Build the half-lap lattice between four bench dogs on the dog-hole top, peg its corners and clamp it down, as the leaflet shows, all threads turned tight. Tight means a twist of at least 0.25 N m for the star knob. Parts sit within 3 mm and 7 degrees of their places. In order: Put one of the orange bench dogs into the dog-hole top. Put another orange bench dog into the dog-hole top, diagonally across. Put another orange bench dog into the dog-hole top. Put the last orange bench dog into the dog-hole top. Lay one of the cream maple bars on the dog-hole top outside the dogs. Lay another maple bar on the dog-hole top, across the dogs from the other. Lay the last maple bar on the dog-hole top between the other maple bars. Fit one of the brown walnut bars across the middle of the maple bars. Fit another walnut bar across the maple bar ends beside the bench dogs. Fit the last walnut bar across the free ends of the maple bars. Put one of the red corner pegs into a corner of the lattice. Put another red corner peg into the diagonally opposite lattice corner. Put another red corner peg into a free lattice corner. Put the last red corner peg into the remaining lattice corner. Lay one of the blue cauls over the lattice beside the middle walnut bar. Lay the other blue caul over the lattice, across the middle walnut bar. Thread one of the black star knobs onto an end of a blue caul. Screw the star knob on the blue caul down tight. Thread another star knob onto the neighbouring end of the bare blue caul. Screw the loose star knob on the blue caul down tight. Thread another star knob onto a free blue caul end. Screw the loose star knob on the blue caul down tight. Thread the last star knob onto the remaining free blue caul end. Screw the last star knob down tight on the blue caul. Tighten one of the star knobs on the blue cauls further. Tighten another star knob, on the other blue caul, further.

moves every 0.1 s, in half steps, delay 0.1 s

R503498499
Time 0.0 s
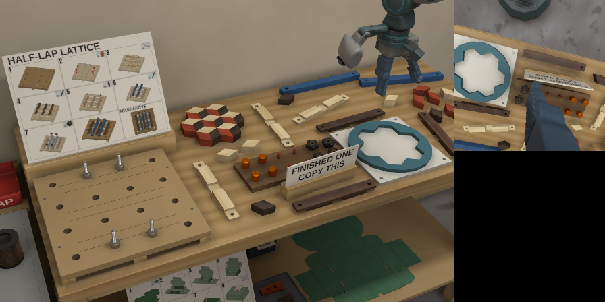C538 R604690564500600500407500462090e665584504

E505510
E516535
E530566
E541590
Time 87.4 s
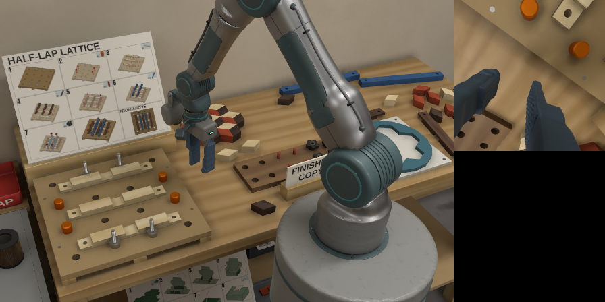C538 R487746559500600500430500571039e524603520

R624498553500480500500
R623498550499482499500
R625498550500482497500
R625498550502480499500
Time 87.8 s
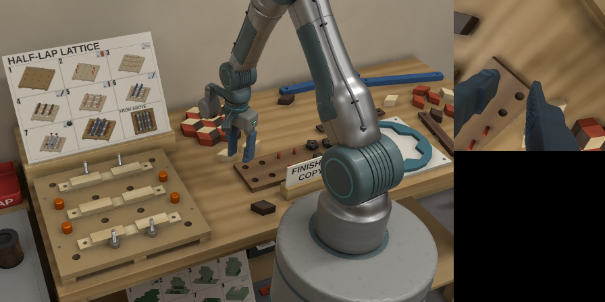C538 R510746569499600499421500562039e538600528

R626498547502480499500
R626498546501480497500
R626498545501480497500
R626498544501482497500
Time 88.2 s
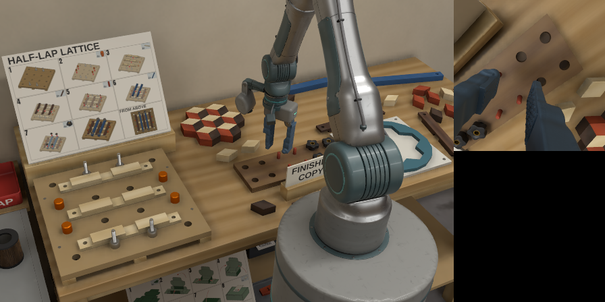C538 R540746581499600499412500547039e553599534

R627498541501482497500
R627498540501480497500
R628498539501480497500
R628500537501480497500
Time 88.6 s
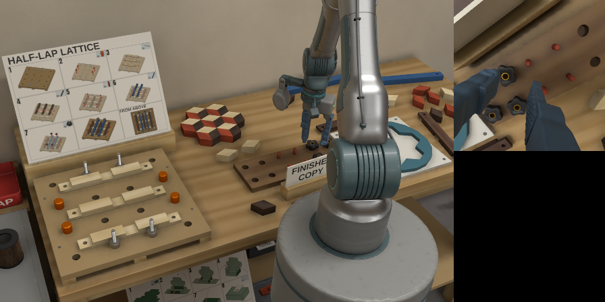C538 R564746588499600499407499536039e568601538

R628498534501482497500
R627498533501482498500
R628498530499480498500
R628498532500480498500
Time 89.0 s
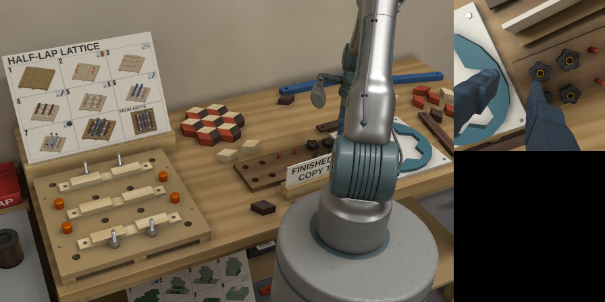C538 R591746596499600500403499522039e584604541

R630498531502480498500
R630498529502482498500
R628498528500482498500
R629498528500480498500
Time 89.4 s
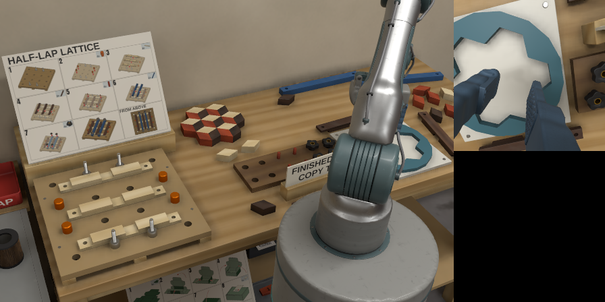C538 R622746604499600500400499506039e599610543

R629498530500480498500
R628500530502482498500
R627502528502482498500
R626510527500480498500
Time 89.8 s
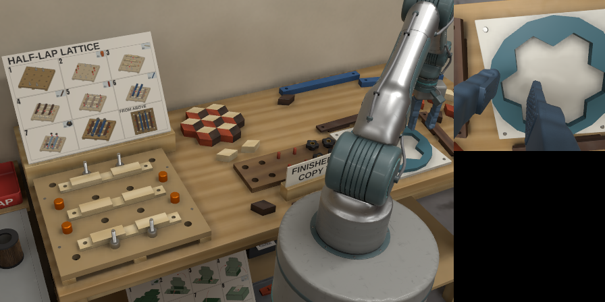C538 R650746610499600500400499492039e613620546

R622522527500482498500
R600540522500486498500
R574548515502488498500
R539544508
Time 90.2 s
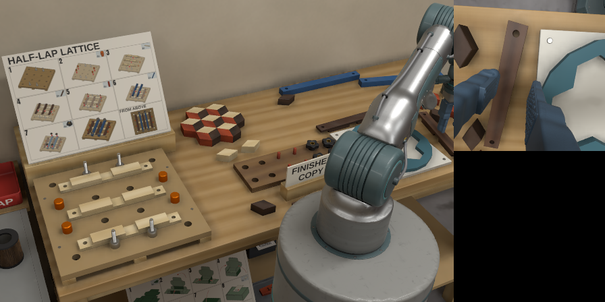C538 R674753616499600499402498479039e627637549

R516532502
R500514500501500496500
R498502500
hold
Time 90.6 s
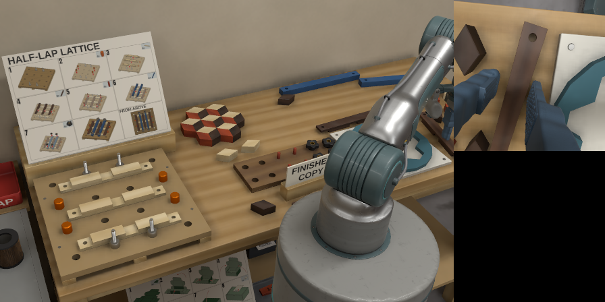C538 R678759617500600499403500477039e630646550

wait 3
R497498497
R495496495
R495496495
hold
